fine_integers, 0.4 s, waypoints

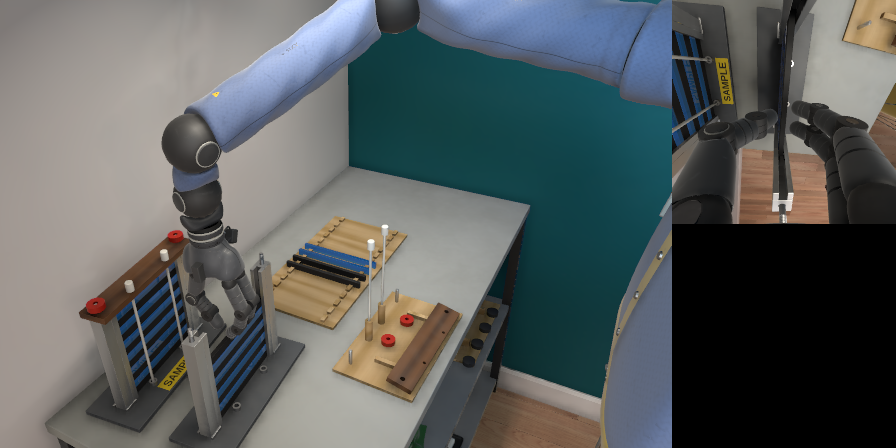R 799 6 198, -6 -1 -100, -99 -10 6, 17, tips 0 -20 177, 15 19 178, -15 19 178. Base. Camera 217 637 907, 41 -75 -52, -88 -47 -2
79946,557,19823,22969,-20688,-639,1650,0,-2005,17661,1517,1898,17822,-1517,1892,17791,0,0,0

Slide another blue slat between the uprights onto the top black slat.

85437,-5681,25017,22025,-21675,-749,1694,0,-1993,17659,1517,1873,17785,-1517,1857,17787,-2,0,3
